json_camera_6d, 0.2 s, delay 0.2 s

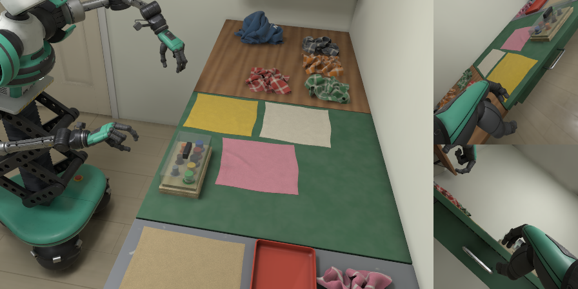R -296 -6 1323, 82 47 32, 57 -71 -42, 39, tips 15 20 125, 23 74 126, 6 74 126, -10 40 66, -21 39 59. L -176 -307 1518, -5 79 60, -86 -34 37, 51, tips 15 -13 124, 24 -80 125, 6 -80 125, -10 -40 66, -22 -39 60. Base. Camera 1643, 5 -79 -60
{"right": {"position": [-0.296, -0.006, 1.323], "rotation": [-0.030, -0.521, 0.853, 0.566, -0.713, -0.415], "gripper": 0.039, "thumb": [0.015, 0.020, 0.125], "index": [0.023, 0.074, 0.126], "middle": [0.006, 0.074, 0.126], "ring": [-0.010, 0.040, 0.066], "little": [-0.021, 0.039, 0.059]}, "left": {"position": [-0.176, -0.307, 1.518], "rotation": [-0.502, 0.504, -0.703, -0.864, -0.337, 0.375], "gripper": 0.051, "thumb": [0.015, -0.013, 0.124], "index": [0.024, -0.080, 0.125], "middle": [0.006, -0.080, 0.125], "ring": [-0.010, -0.040, 0.066], "little": [-0.022, -0.039, 0.060]}, "base": [0.000, 0.000, 0.000]}

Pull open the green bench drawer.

{"right": {"position": [-0.268, 0.004, 1.358], "rotation": [0.151, -0.584, 0.797, 0.429, -0.688, -0.585], "gripper": 0.039, "thumb": [0.015, 0.020, 0.125], "index": [0.023, 0.074, 0.126], "middle": [0.006, 0.074, 0.126], "ring": [-0.010, 0.041, 0.066], "little": [-0.021, 0.040, 0.059]}, "left": {"position": [-0.176, -0.307, 1.518], "rotation": [-0.502, 0.504, -0.703, -0.864, -0.337, 0.375], "gripper": 0.052, "thumb": [0.015, -0.013, 0.124], "index": [0.024, -0.080, 0.125], "middle": [0.006, -0.080, 0.125], "ring": [-0.010, -0.040, 0.067], "little": [-0.021, -0.039, 0.060]}, "base": [0.000, 0.000, 0.000]}
